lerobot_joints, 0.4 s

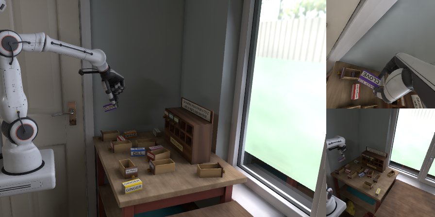R joints -23 -9 113 6 45 -64, 529 244 257, 24 -14 -96, 50 87 0, 16, tips 22 41 177, 22 93 178, 9 64 89, -15 61 79, -31 59 73. Torso joints 481. Base. Camera 193 -1229 600, 39 89 -25, 92 -39 3
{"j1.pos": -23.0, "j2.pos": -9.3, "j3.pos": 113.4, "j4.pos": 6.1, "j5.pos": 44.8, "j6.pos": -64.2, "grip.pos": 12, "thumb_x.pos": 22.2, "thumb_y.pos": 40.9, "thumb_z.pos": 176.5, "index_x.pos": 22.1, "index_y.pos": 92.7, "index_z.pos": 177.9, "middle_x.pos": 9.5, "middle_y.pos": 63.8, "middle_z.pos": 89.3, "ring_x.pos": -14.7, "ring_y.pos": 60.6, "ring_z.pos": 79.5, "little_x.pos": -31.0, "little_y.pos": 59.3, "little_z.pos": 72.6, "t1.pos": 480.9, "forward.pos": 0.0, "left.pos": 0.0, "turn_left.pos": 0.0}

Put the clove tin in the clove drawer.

{"j1.pos": -22.9, "j2.pos": -9.4, "j3.pos": 113.3, "j4.pos": 6.0, "j5.pos": 45.1, "j6.pos": -64.4, "grip.pos": 1, "thumb_x.pos": 23.6, "thumb_y.pos": 55.1, "thumb_z.pos": 173.2, "index_x.pos": 24.0, "index_y.pos": 77.9, "index_z.pos": 174.0, "middle_x.pos": 9.5, "middle_y.pos": 63.8, "middle_z.pos": 89.2, "ring_x.pos": -14.3, "ring_y.pos": 60.5, "ring_z.pos": 79.4, "little_x.pos": -30.2, "little_y.pos": 59.2, "little_z.pos": 72.7, "t1.pos": 437.6, "forward.pos": 0.0, "left.pos": 0.0, "turn_left.pos": 0.0}
